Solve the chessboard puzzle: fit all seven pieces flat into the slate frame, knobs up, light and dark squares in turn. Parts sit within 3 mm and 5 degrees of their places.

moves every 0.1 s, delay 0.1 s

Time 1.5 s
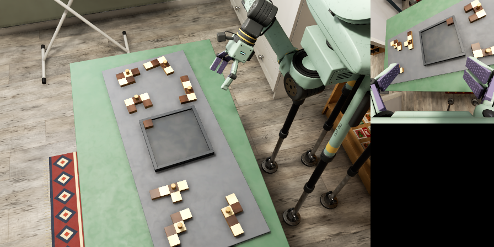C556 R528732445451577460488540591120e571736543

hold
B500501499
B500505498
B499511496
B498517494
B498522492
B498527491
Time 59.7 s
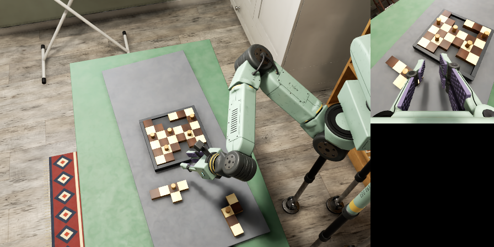C556 R505766386446573542561500579030e555718450

R538501459499481497500
R538502459499481498500e489501484
R538504459499481498500e488502482
R536506460499481497500e488502479
R531509465499484497500
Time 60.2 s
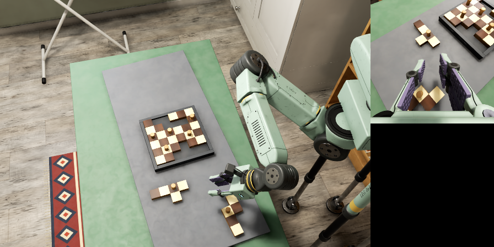C556 R525767365437575520531500595030e550718443

R525512473499487498500
R515513483500492499500
R507512491500496499500
R502507497
hold
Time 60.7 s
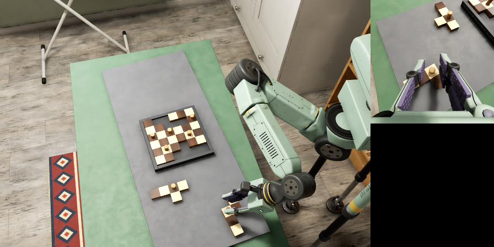C556 R534772354436576510515499599030e546718434

hold
hold
R501506501
R501513501
R501516500
R500514500
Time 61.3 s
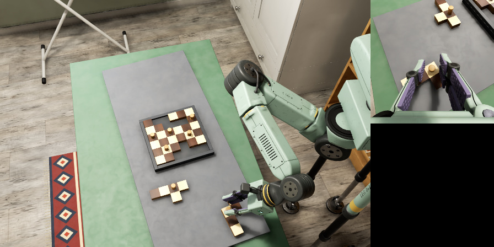C556 R535776355436577510515500599030e545720434

R500509500
R500505500
hold
hold
R500500500500500500470
hold
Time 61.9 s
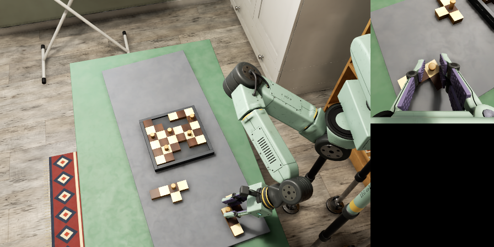C556 R535780355436577510515500599030e544721433

hold
hold
hold
hold
hold
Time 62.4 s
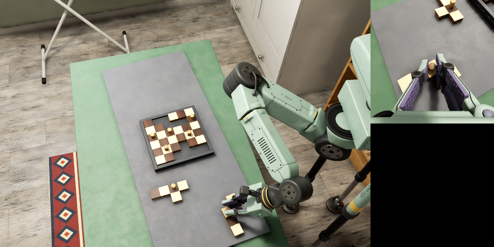C556 R535780355436577510515500599015e544721433

hold
R500493500
R500484501
R498471504500498500500
R494462509500495500500
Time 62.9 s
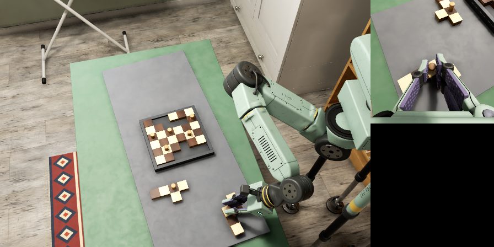C556 R535777355436577510515500599014e545720434

R487466520500490500500e516510543
R481476531500484500500
R477489536500481501500
R477496537500481501500
R477499537500481501500
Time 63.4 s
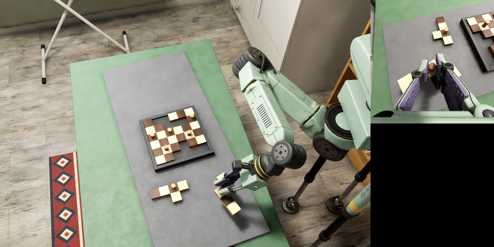C556 R527762367436577495493500600014e556728458

R477500538500480500500
R476500538500480500500
R477500536500481500500
R477500536501481501500
R477500538501481501500
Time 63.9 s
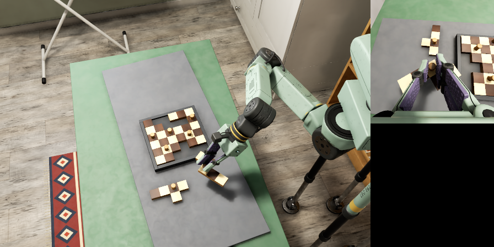C556 R516762384441577475462500592014e574754481

R477500538500481500500e516534507
R476500538500481500500e509528502
R477501536501481500500
R477500537501480501500
R476500537500480501500
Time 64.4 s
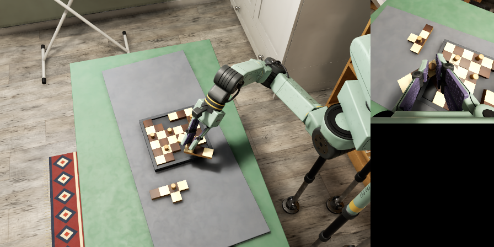C556 R504762404453577456432500574014e582770484

R476500537501480500500
R476500536501481500500
R477500536501482501500
R478504534501482501500
R481508530501484501500
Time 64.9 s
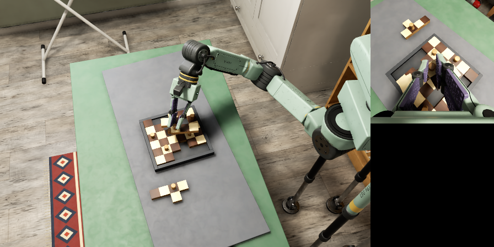C556 R491762426473576441409500541014e577770481

R485515522501488500500e490492494
R491521514501493500500e497495499
R496519506501497500500e502498502
R499512502
R500505500
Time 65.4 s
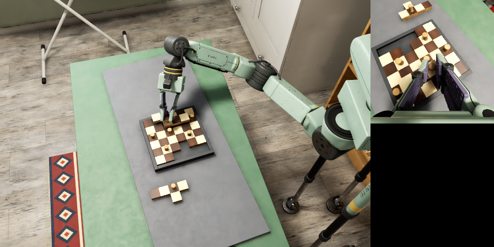C556 R484770436485576437403500523014e572767479

R500502500
hold
hold
R499501501
R498502501
R499503501
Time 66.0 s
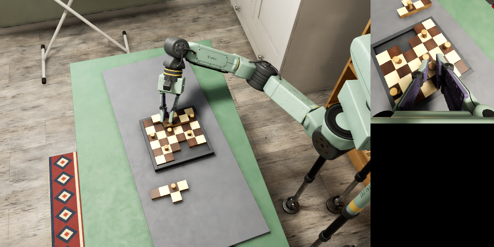C556 R484772437485577438403500523014e573767479

R500505500
R500506500
R500507500
R500506500
R500505500
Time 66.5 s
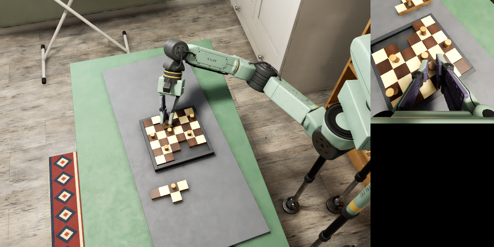C556 R484774437485577438403500523014e573769479

R500504500
R500503500
hold
hold
R500501500500499500510
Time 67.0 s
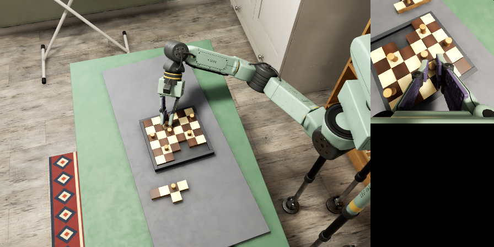C556 R484776437485577438403500523014e574770479

R500501500500499500509
R500500500500500500500
hold
hold
hold
R500494500
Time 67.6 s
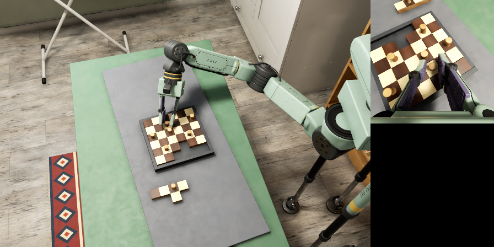C556 R484776437485577438403500523024e574770479

R500486498500499500500
R502478487500496500500
R503475474499492500506
R504481459498487500500
R505491451498483500500
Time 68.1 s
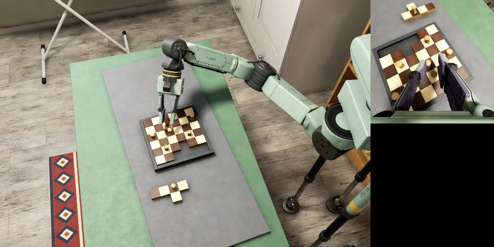C556 R485768431489576436401500517024e570765478

R505497444498481500500e477491482
R506500446497482500500e478491482
R506500445497481500500e476496477
R505502445497481500500e473500472
R505503446498482499500
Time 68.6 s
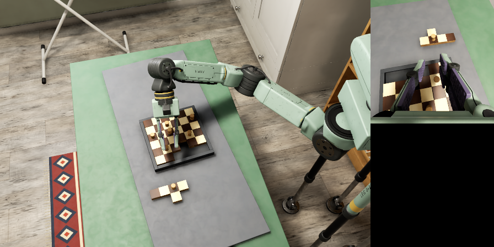C556 R487766407508574433401500488030e558762468

R505505449498483499500
R505509455498485499500
R503512466498489499500
R502512479499493500500
R501511490
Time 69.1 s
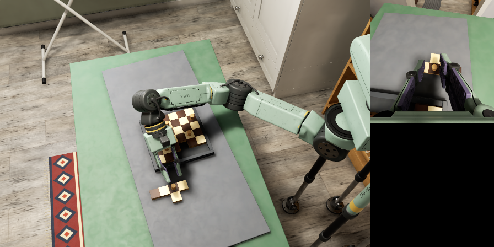C556 R489769379531571437410500457030e545763452

hold
R500502500
hold
hold
R499507502
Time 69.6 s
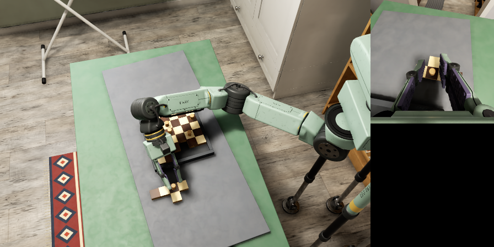C556 R489772376532571437411500455030e545764451

R498513502
R499516502
R500514500500499500500
R500509500
R500505500
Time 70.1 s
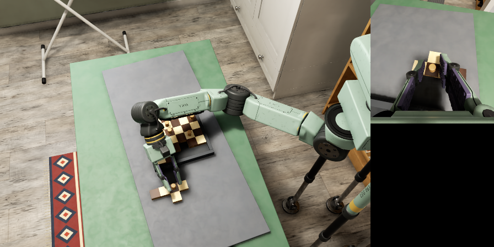C556 R489779377532571437411500454030e545767452

R500502500
hold
R500500500500500500470
R500500500
hold
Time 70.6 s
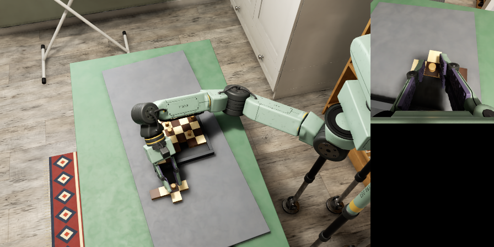C556 R489779377532571437411500454028e545768452

hold
hold
hold
hold
hold
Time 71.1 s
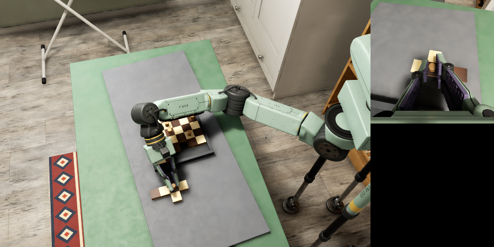C556 R489779377532571437411500454014e545768452

R500493500
R500484500500501500500
R501471501500503500500
R501462503500507500500
R502468505500512500500
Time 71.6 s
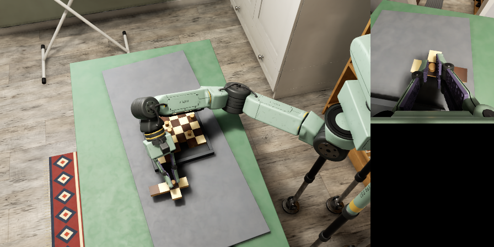C556 R489771377531571437410500457014e545765452

R503479506499517500500
R503492507499519500500
R503498508499519500500
R503500508500520500500
R503500508500520500500
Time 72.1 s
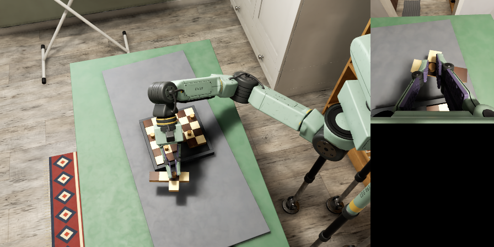C556 R491763380509571430401500487014e553763462

R504500507499519500500
R504500507499519499500
R503500507500519499500
R503500507500519500500
R503500507500519500500
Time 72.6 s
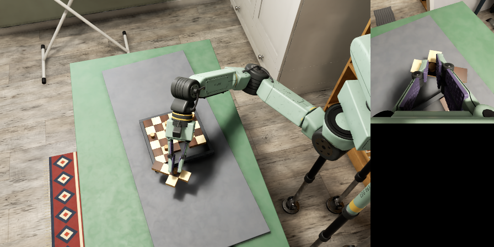C556 R492763384484571431403500523014e564765473

R503500507500519500500
R503500506500519500500
R504500506500519500500
R504499507500519500500
R503499507500519500500
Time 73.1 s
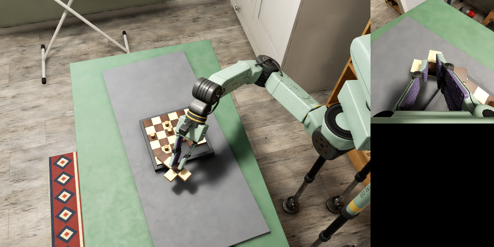C556 R494764387463571440415500553014e574762480

R503500507500519500500
R503500506500519500500
R503500506500520500500
R503500506500520500500
R503500506500519500500
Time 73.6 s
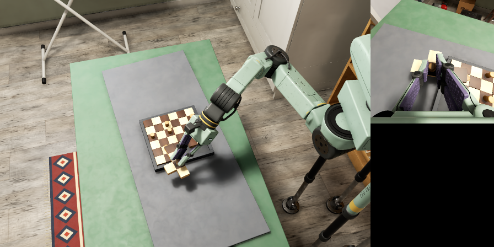C556 R496763391443571459442500581014e580754484

R503500507500520500500
R503500506500519500500
R503500506500519500500
R503499506500520499500
R502499506500520499500
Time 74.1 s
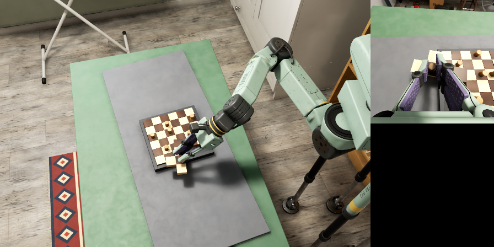C556 R498763394432571482474500597014e581743483

R502500505500519500500
R503500506500519500500
R503500506501519500500
R502500506501520500500
R502500506500520500500
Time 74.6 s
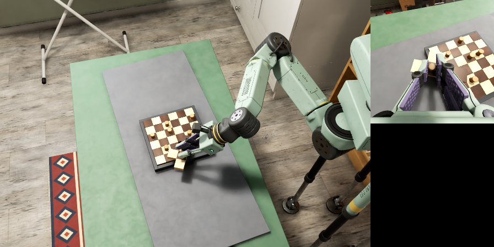C556 R499763397430571504506500600014e576732478

R502500506500519500500
R502500506500519500500
R503500506500520500500
R503500506500520499500
R502499506500519499500
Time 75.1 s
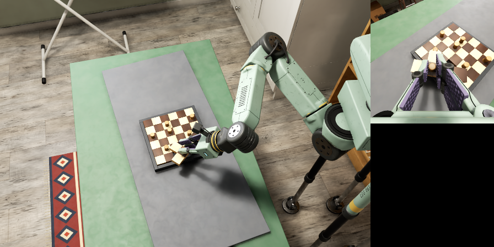C556 R500763401437571531544501590014e569723468

R502500506500519500500
R502500506501519500500
R502500506501519500500
R502500506500520500500
R502502506500518500500
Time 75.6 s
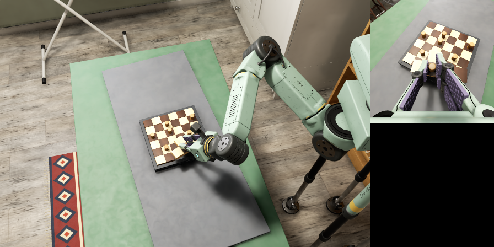C556 R501763404450571550571500571014e562718459

R501504505500516500500
R501511504500513500500
R501518503500510500500
R500517502
R500512501500502500500
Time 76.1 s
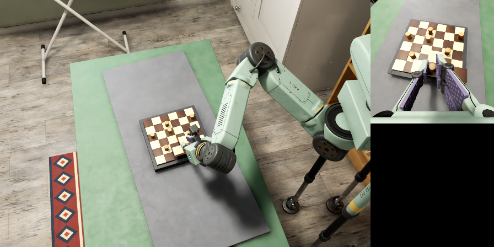C556 R502769406466571562587500548014e556719453

hold
hold
R500500499
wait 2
R500501500
hold
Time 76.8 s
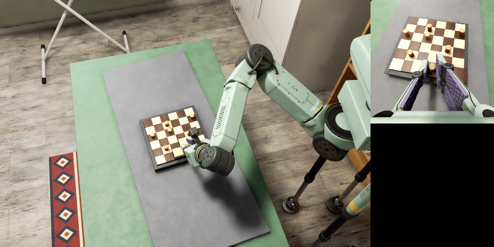C556 R502771406466571562588500548014e555720452

R500503500
R500505499
R500506499
R500506500
R500506500
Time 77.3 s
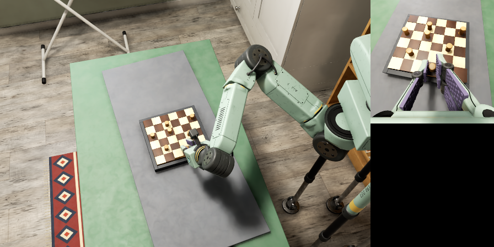C556 R502773406466571562588500548014e555721452

R500506500
R500504500
R500503501
hold
hold
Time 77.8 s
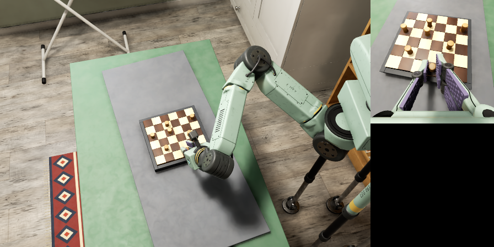C556 R502776406466571562588500548014e554722452

hold
R500500500500499500510
R500500500500499500509
R500500500500500500500
hold
hold
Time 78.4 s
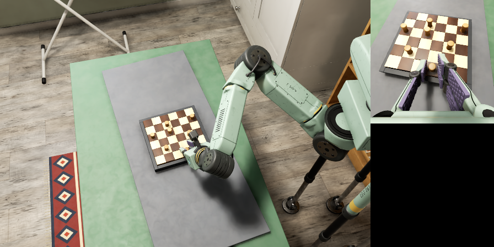C556 R502776406466571562587500549022e555722453

hold
hold
hold
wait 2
R500494500
R500486499500500500516
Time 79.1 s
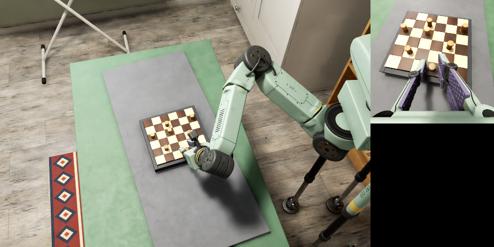C556 R502776406466571562588500548024e554722453

R501473499500499500500e505491500
R502462497500497500540e509484500
R504454494500494500540
R506450491501490500540
R508458488501486500534
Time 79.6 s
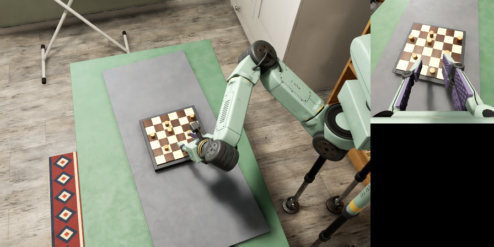C556 R503760405463571560585500552046e558715452

R509467485500484500500
R508479486500486500500
R507487488500488500500
R504494492500492500500
R502497495500495500500
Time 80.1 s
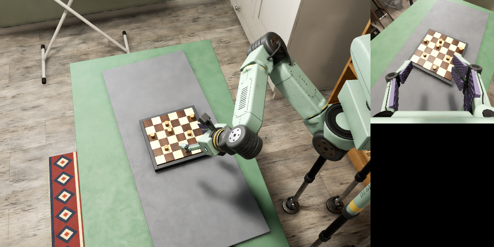C556 R507744398449571549569500572080e564709454

R501499498
R501500499500499500500
R500500500
hold
hold
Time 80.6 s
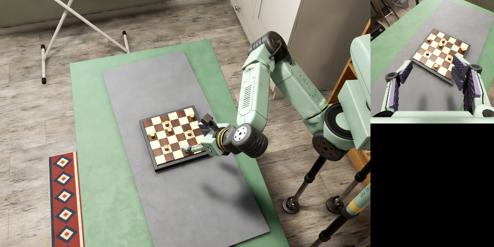C556 R508743397447571546566500575080e565709455

hold
hold
hold
hold
hold
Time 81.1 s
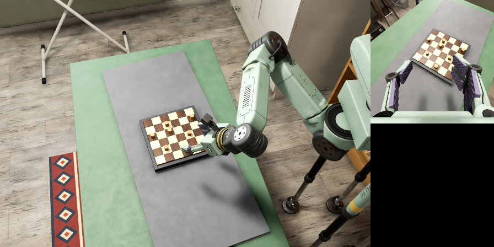C556 R507743397447571546566500575080e565710455

hold
hold
hold
hold
hold
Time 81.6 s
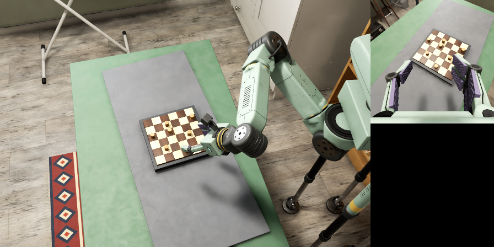C556 R507743397447571546566500575080e565710455

done
